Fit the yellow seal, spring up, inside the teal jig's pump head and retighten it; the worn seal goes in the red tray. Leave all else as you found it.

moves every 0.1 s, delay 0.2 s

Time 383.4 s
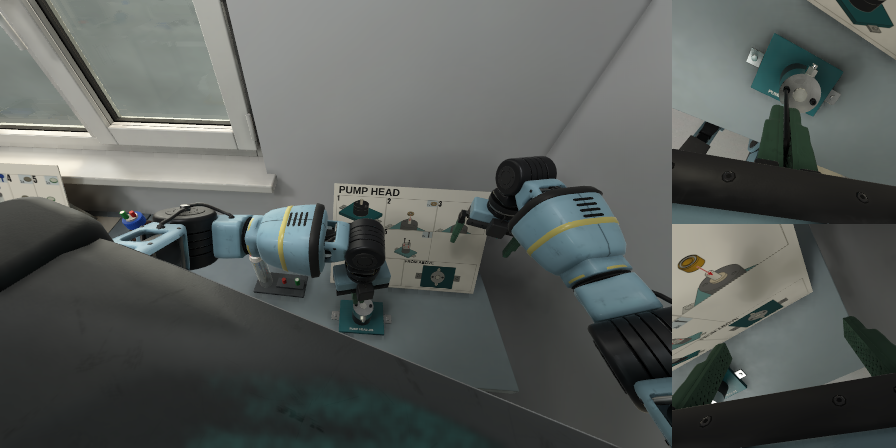C548 R589633347500600500593500462110e594582270 L514650321500600500600500507004e438589322 E522548

L496500503500560501500
L496500503500555500500
L498501502500535500500
L500502501
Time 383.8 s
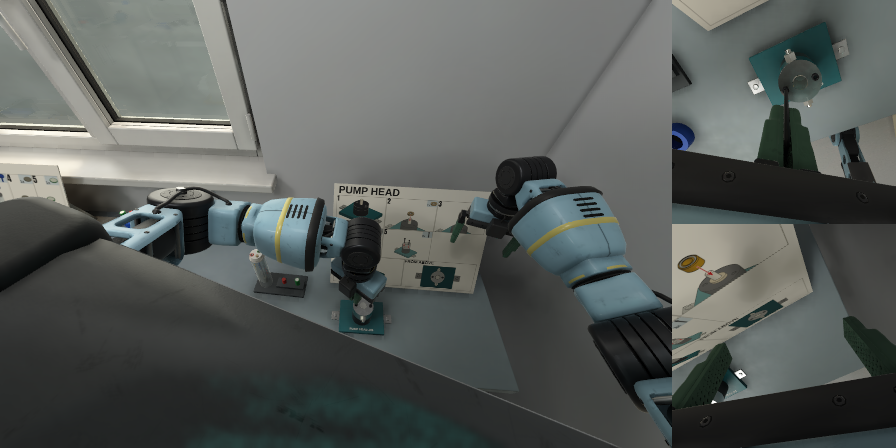C548 R589633347500600500593500462110e594582270 L512650322499600500568500427004e437582326 E522548

L500504500500502500500
L500505500
hold
L500503500
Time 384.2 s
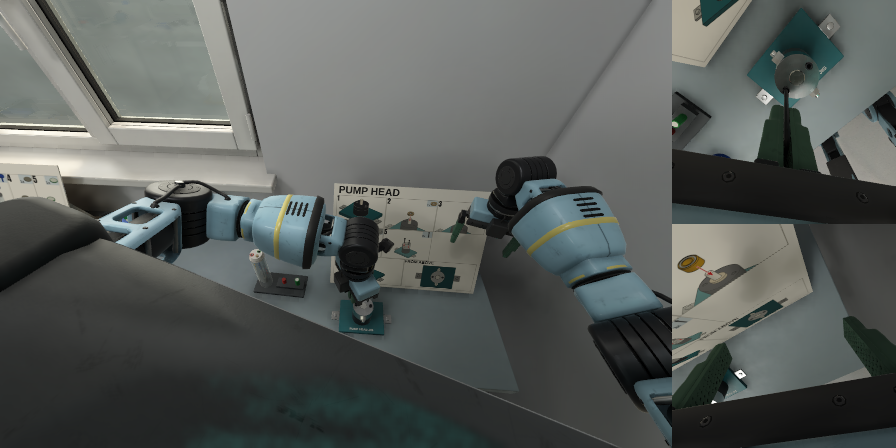C548 R589633347500600500593500462110e594582270 L512651322500600500543500410004e437581327 E522548

hold
hold
L502501498500476500500
L503501497500453500500
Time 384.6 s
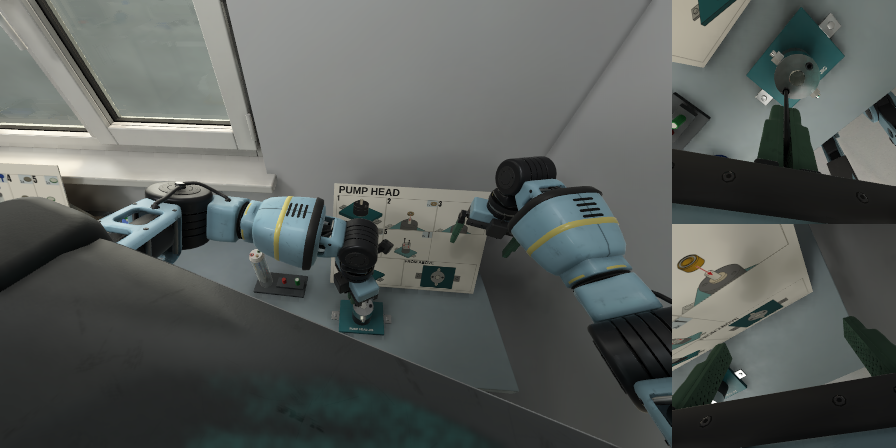C548 R589633347500600500593500462110e594582270 L512651322500600500543500410004e437581326 E522548

L504501497500444499500
L504501498500443499500
L505501499500442499500
L505501500500442499500e503513493
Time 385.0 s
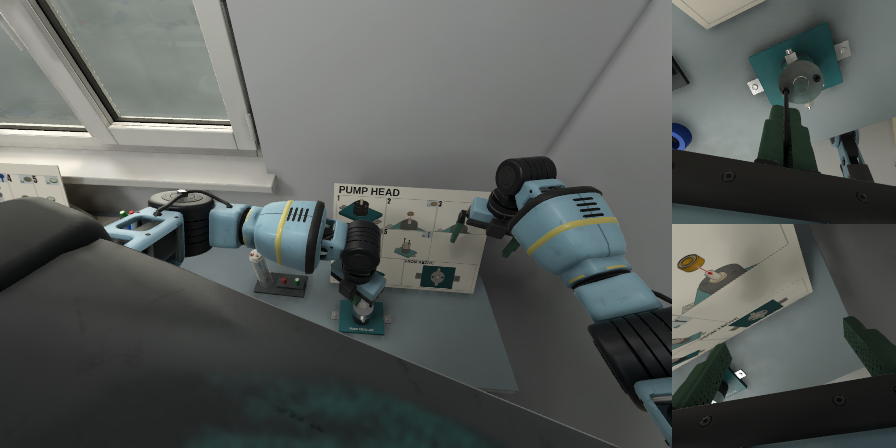C548 R589633347500600500593500462110e594582270 L513651321499600500583501444004e437585324 E522548

L505501501500442499500
L504501502500442499500
L504501503500442499500
L503501504500443500500
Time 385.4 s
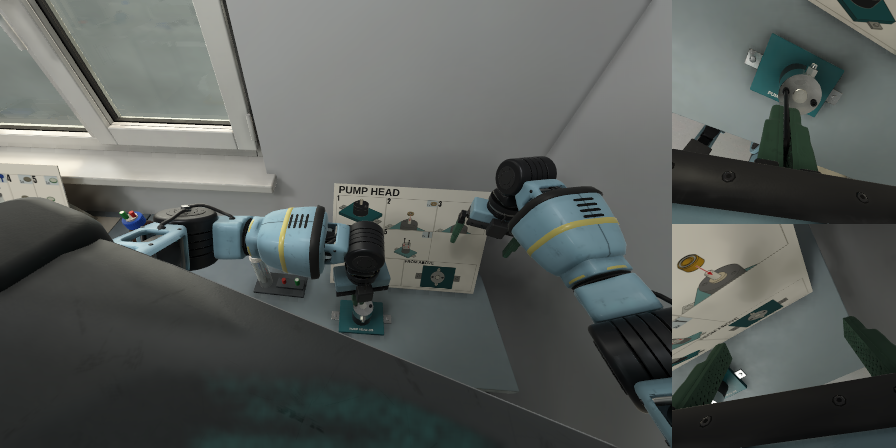C548 R589633347500600500593500462110e594582270 L515651321500600500597500525004e438591321 E522548

L502501504500443500500
L501501505500442499500
L500501505500442499500
L499501505500443500500
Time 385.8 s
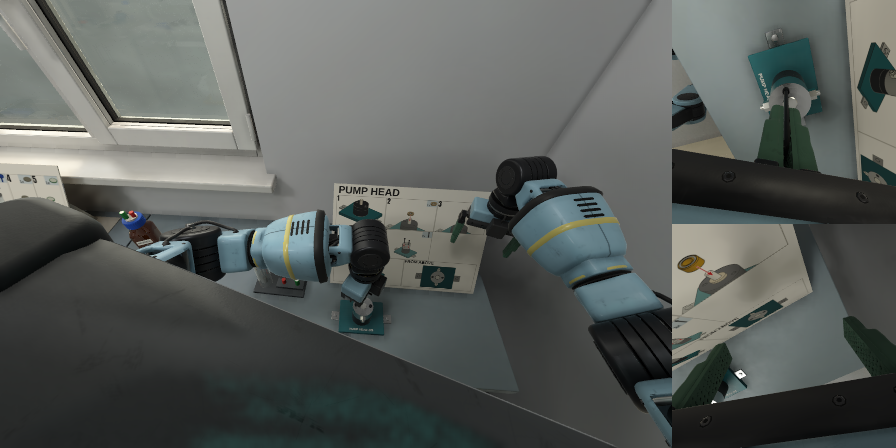C548 R589633347500600500593500462110e594582270 L516651322500600500545500589004e440598316 E522548

L498501505499443500500
L497501504499443500500
L496501504500443500500e503513486
L495501503500443500500
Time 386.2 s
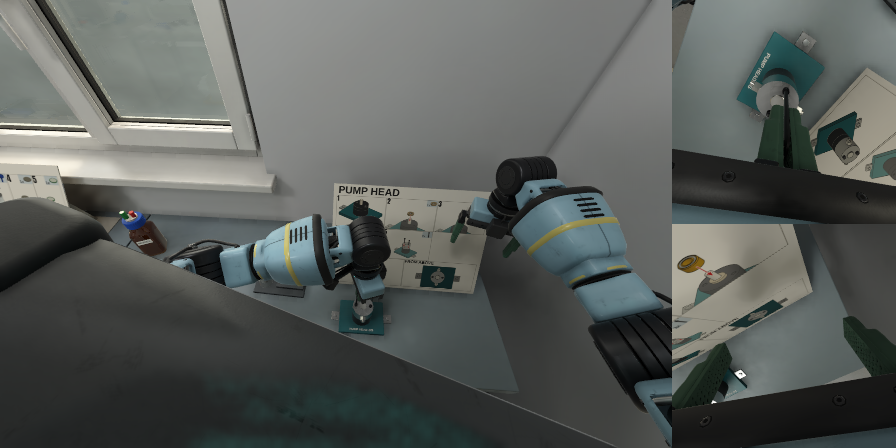C548 R589633347500600500593500462110e594582270 L516651324500600500462500593004e441604310 E522548

L495501502500443500500
L495501501500443500500
L495501500500444500500
L495501499500444500500
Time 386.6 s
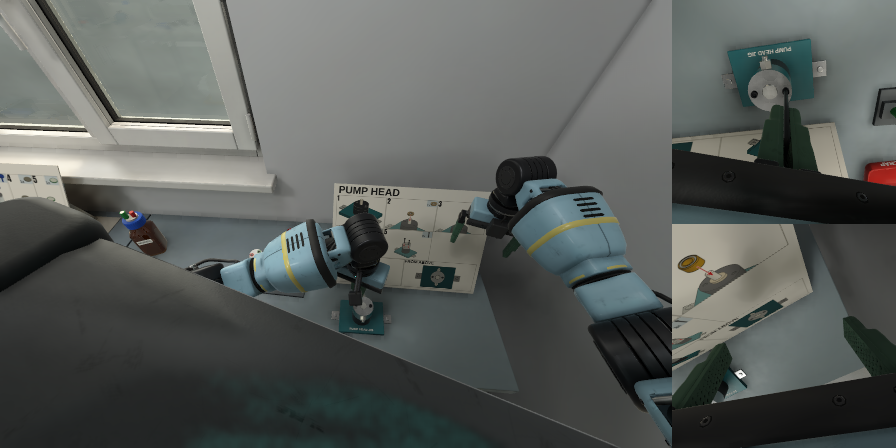C548 R589633347500600500593500462110e594582270 L515651326500600500406500533004e443611303 E522548

L495501498500443500500
L495500498500447500500e510512478
L497497498500469500500
L499494500500496501500
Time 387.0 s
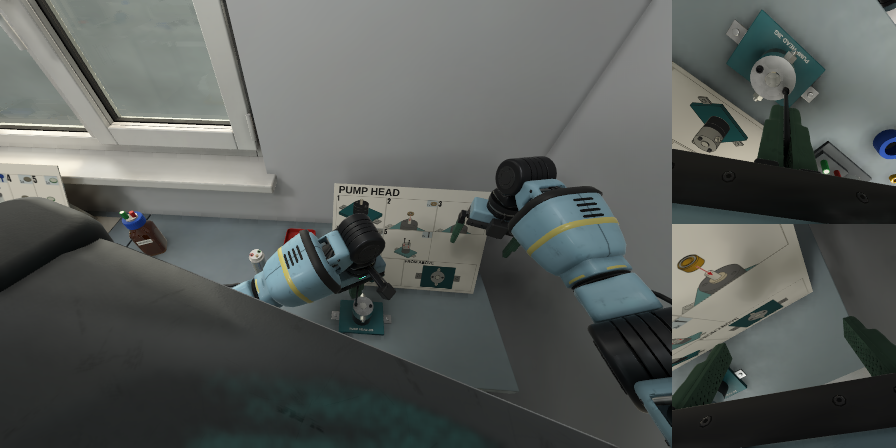C548 R589633347500600500593500462110e594582270 L513651325500600500413500451004e446618293 E522548

L503495501500524501500
L506498502500545501500
L508499502500555500500
L509499501499556500500
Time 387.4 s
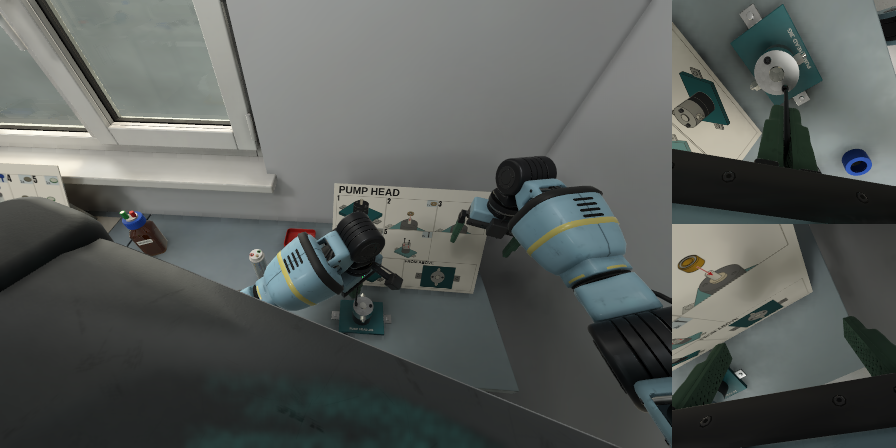C548 R589633347500600500593500462110e594582270 L513650325500600500419500441004e448618292 E522548

L509500499499556500500
L508500498500556500500
L507500498500556500500
L508500497500556500500
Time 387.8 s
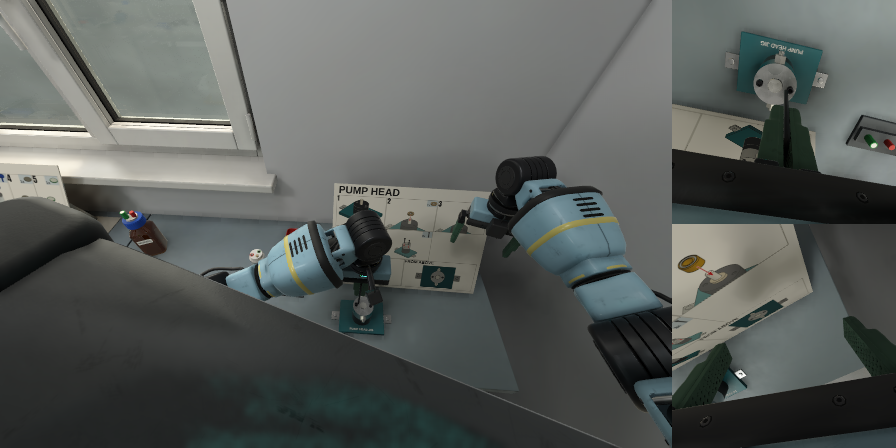C548 R589633347500600500593500462110e594582270 L516649325500600500402500519004e445611302 E522548

L507500497500556500500
L506500496500556500500
L505499495500556501500
L504499495500556501500
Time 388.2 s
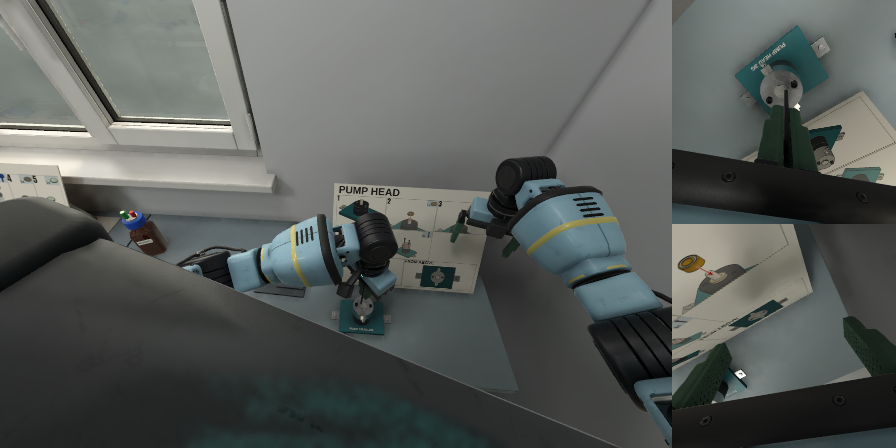C548 R589633347500600500593500462110e594582270 L519650324500600500449500586004e445605310 E522548

L503500495500556500500
L502500495500556500500
L502500496500556500500
L501500497500556500500
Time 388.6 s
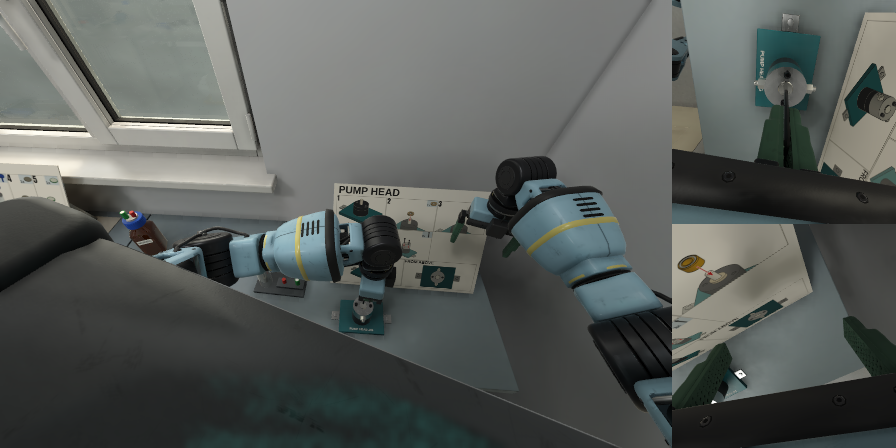C548 R589633347500600500593500462110e594582270 L521650322500600500529500596004e445598316 E522548

L500500497500556501500
L499500498500556501500
L499500499500556500500
L499500500500556500500
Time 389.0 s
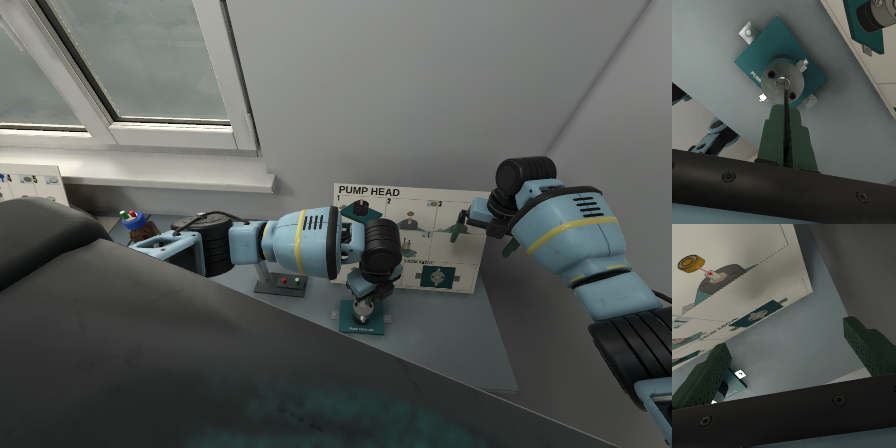C548 R589633347500600500593500462110e594582270 L521650321500600500591500542004e445592320 E522548

L499499501500556500500
L499500502500557500500
L500500502500557501500
L500501502500552501500
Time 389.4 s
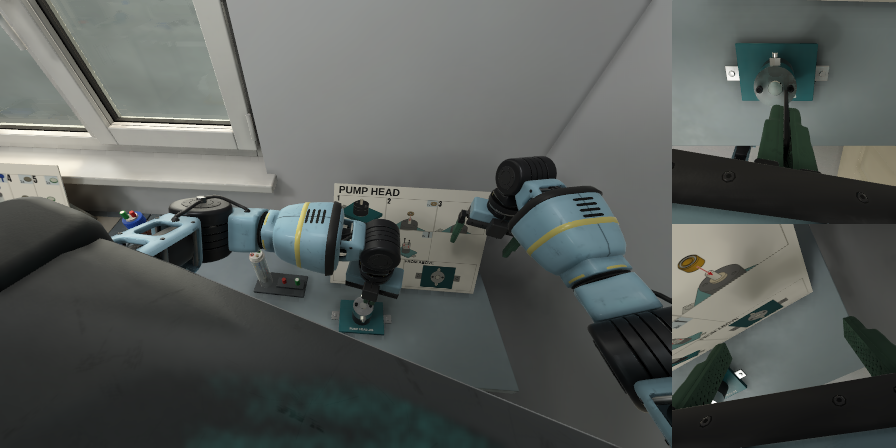C548 R589633347500600500593500462110e594582270 L521649321500600500592500461004e445586324 E522548

L501503502500532500500
L500505501500512500500
L500506500
L500506500
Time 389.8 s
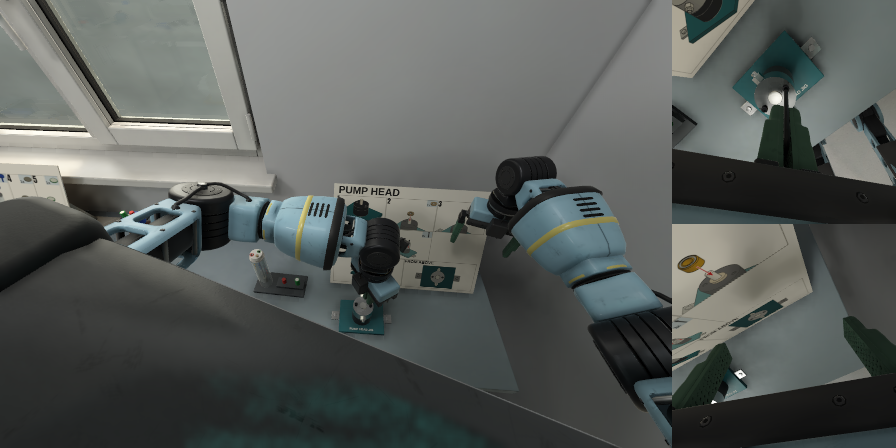C548 R589633347500600500593500462110e594582270 L521650322500600500546500411004e446581326 E522548

hold
L500501500
hold
hold
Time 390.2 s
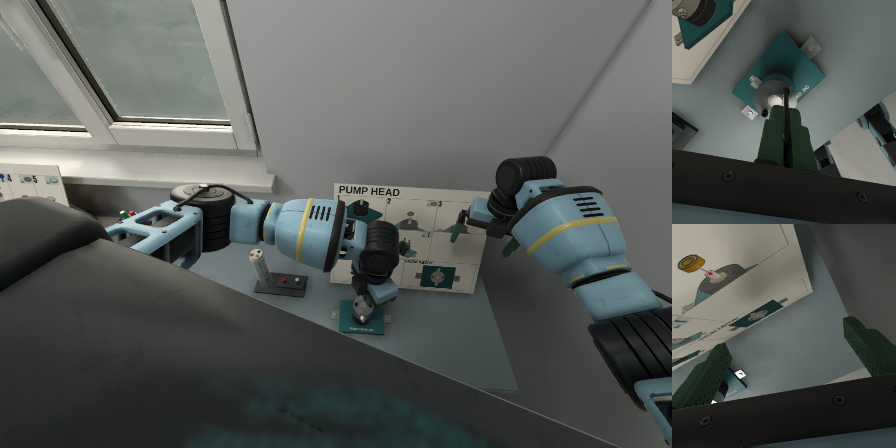C548 R589633347500600500593500462110e594582270 L521652322500600500544500410004e446582326 E522548

L501501498500475500500
L503501497500451499500e501510495
L504501497500441499500
L505501498500440499500
L505501499500439499500
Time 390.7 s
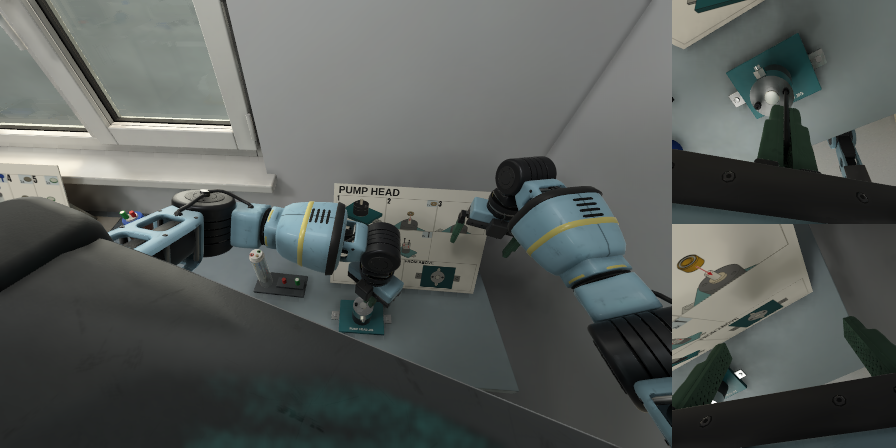C548 R589633347500600500593500462110e594582270 L522652321500600500579500439004e446584325 E522548

L505501500500439499500
L505501501500440499500
L504500502500440499500
L504500503499439499500
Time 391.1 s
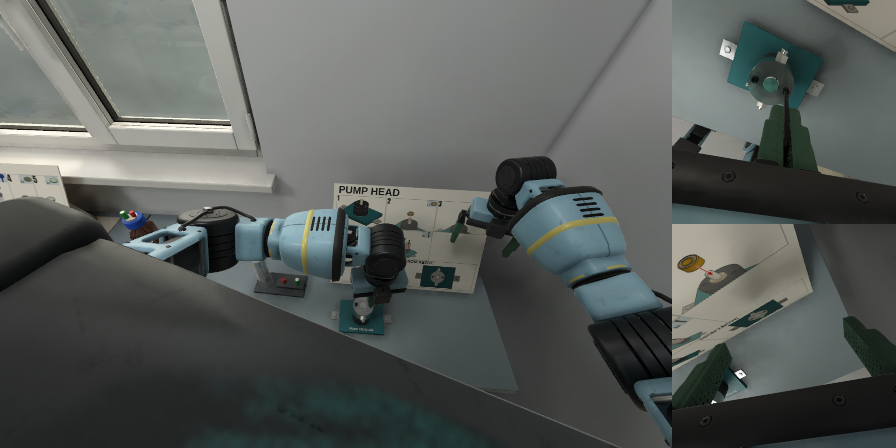C548 R589633347500600500593500462110e594582270 L524652320500600500597500523004e447591321 E522548

L503500504499440499500
L502501505500440500500
L501501505500440500500e504513489
L500501505500440500500
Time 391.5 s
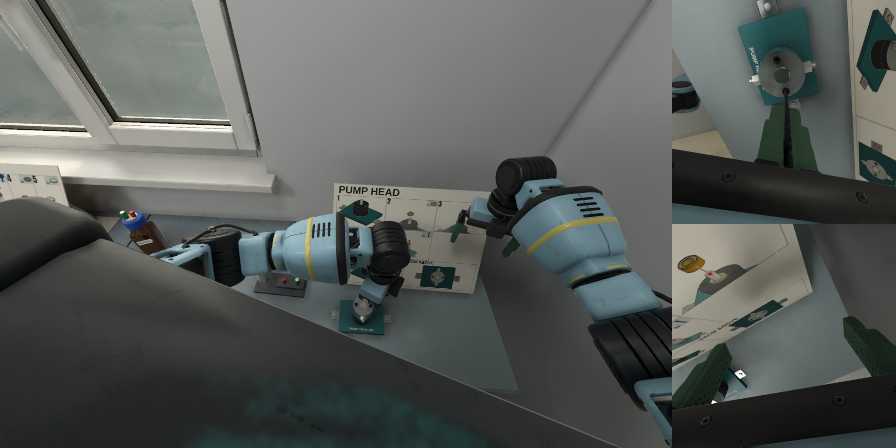C548 R589633347500600500593500462110e594582270 L525652322500600500543500590004e449598316 E522548

L499500505500440500500
L497501505500441500500
L496501504500441499500
L495501503500440499500
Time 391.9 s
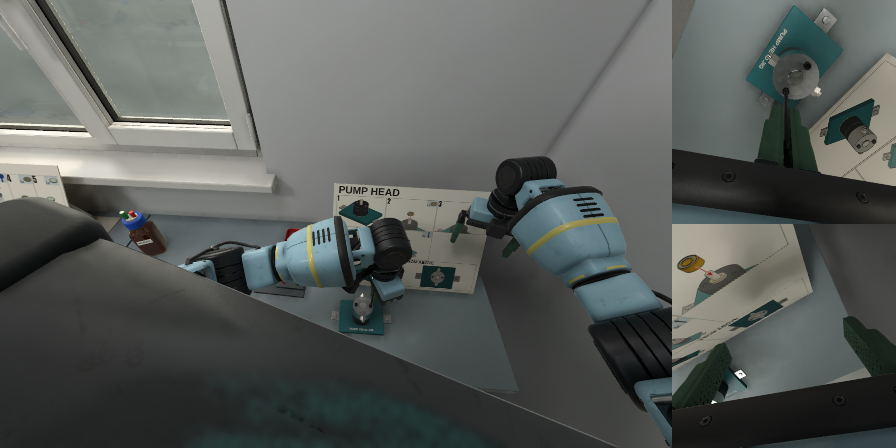C548 R589633347500600500593500462110e594582270 L525652324500600500457500590004e451604310 E522548

L495501502500440500500
L495501501499441500500
L494501500499441500500e506513480
L494501499500440500500e507513479
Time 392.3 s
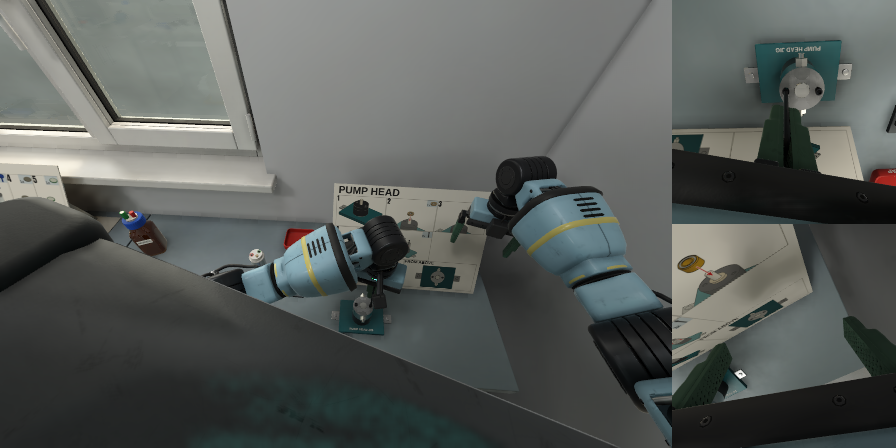C548 R589633347500600500593500462110e594582270 L523652325500600500401500513004e453613300 E522548

L495501498500440500500
L495501497499440500500
L496500497499445500500
L497497498500467501500
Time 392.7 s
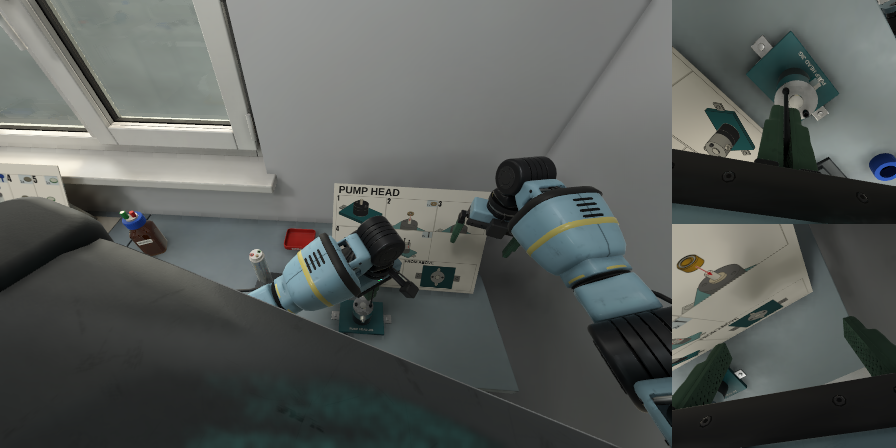C548 R589633347500600500593500462110e594582270 L522652325501600500421501439004e455617292 E522548

L499494499500495501500
L501494502500526501500
L504497503500549500500e488488527
L505499503500558500500e486486530
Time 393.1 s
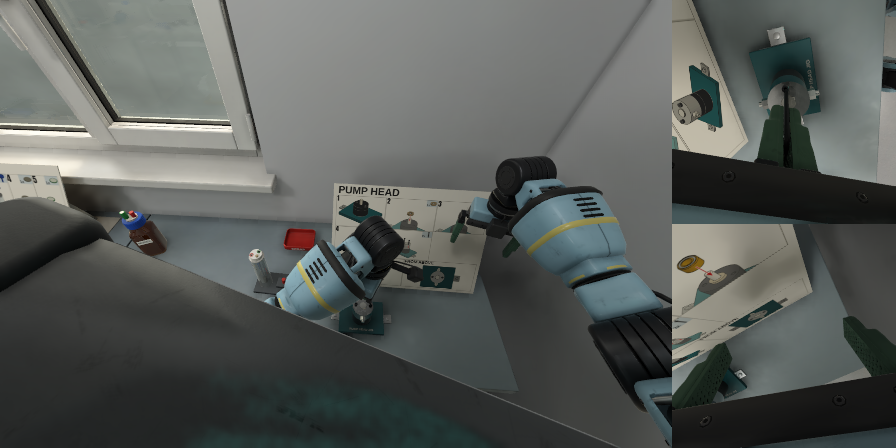C548 R589633347500600500593500462110e594582270 L521651324500600500445500417004e459620285 E522548

L505500502499559500500e488485528
L505500501499559500500
L505499500500559500500
L505500498500560500500
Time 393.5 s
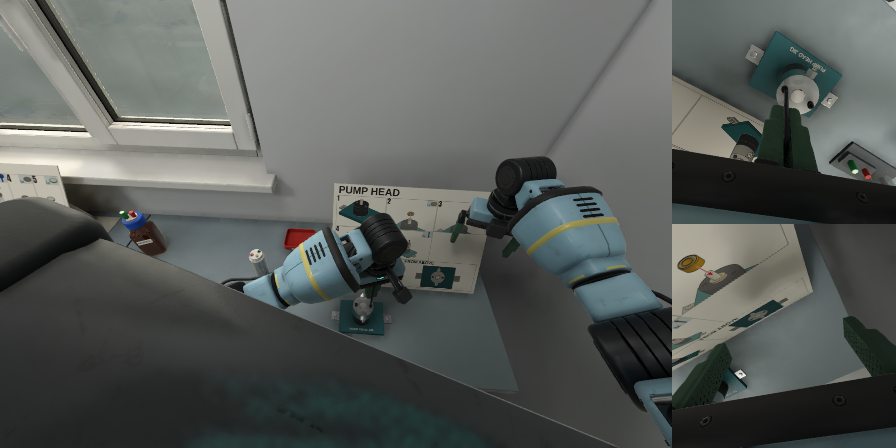C548 R589633347500600500593500462110e594582270 L523650325499600500401499486004e454614297 E522548

L505500498500560500500
L504500498500559500500
L503500496500559501500
L502500495500559501500
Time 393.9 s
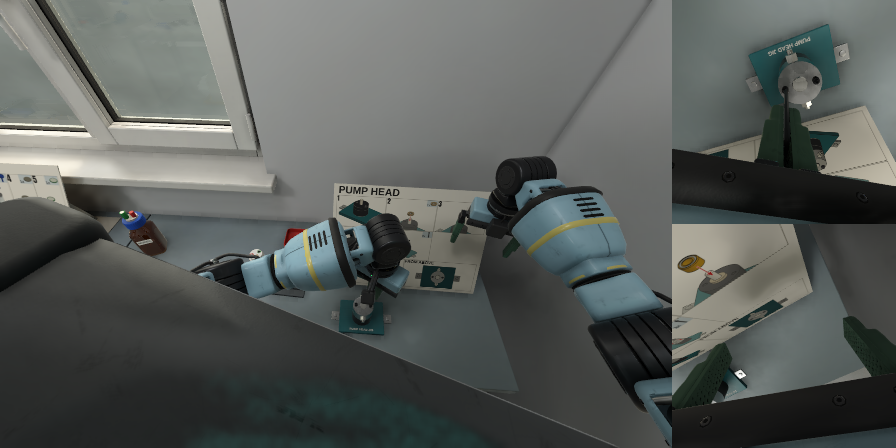C548 R589633347500600500593500462110e594582270 L525650324500600500427500568004e451608306 E522548

L502499495500559500500
L500500496500560500500
L499500496500560500500
L498500496500559501500
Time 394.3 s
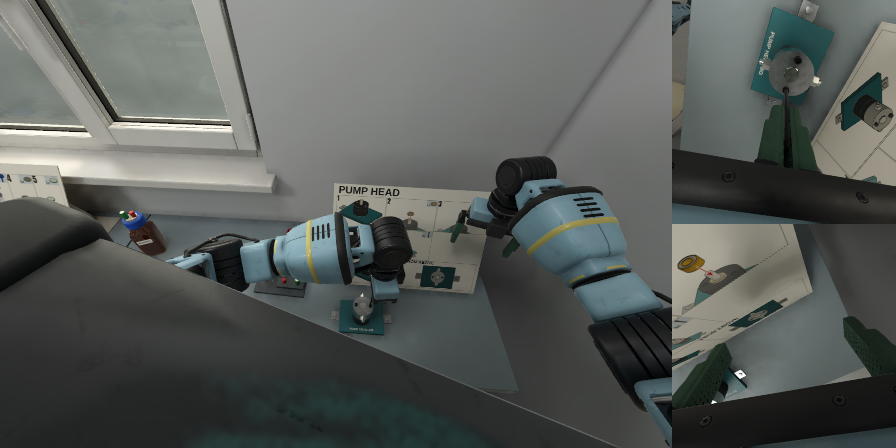C548 R589633347500600500593500462110e594582270 L525650323500600500506500600004e450601313 E522548

L497500496500559501500
L497500496500559500500
L496499498500559500500
L495499499500560500500
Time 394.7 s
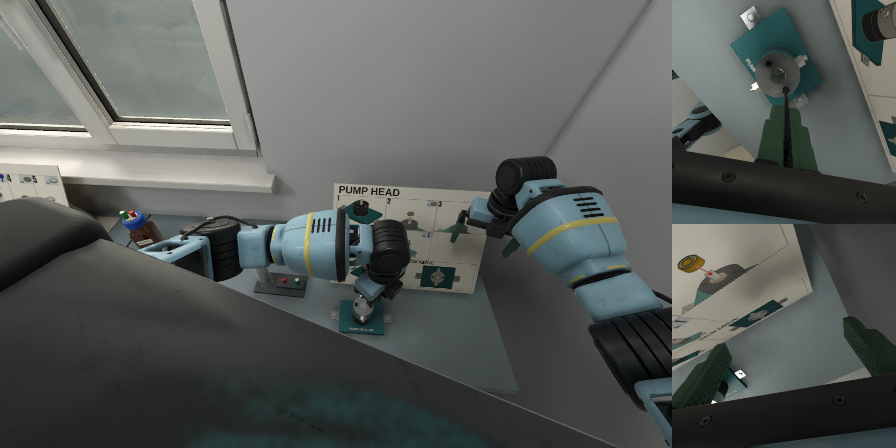C548 R589633347500600500593500462110e594582270 L524650321500600500581500558004e448595318 E522548

L495500500500560501500
L495500501500559501500
L496500502500559500500
L497500502500560500500
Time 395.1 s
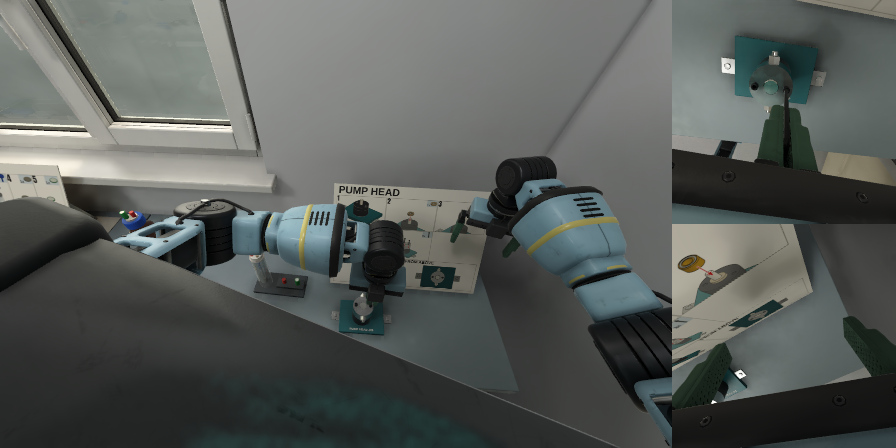C548 R589633347500600500593500462110e594582270 L522650320499600500596501474004e447588323 E522548

L497500503500556500500
L498501503500535500500
L499503501
L500504499
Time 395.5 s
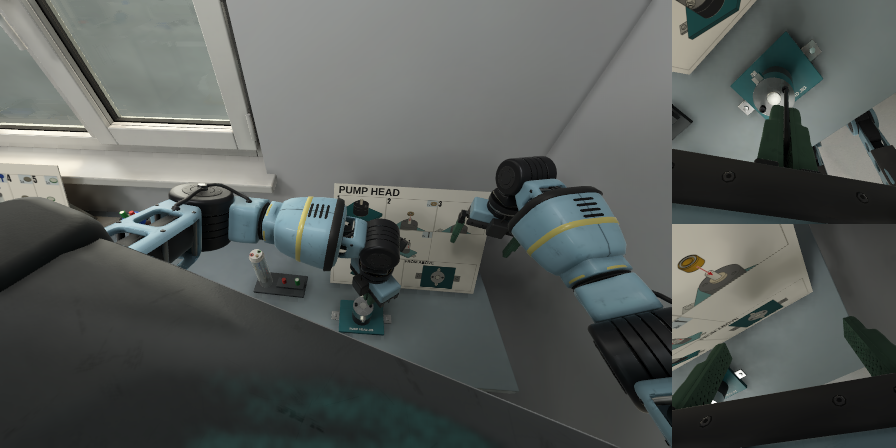C548 R589633347500600500593500462110e594582270 L521650322500600500546500411004e446582326 E522548

L500505499500500500500
L500504500
hold
hold
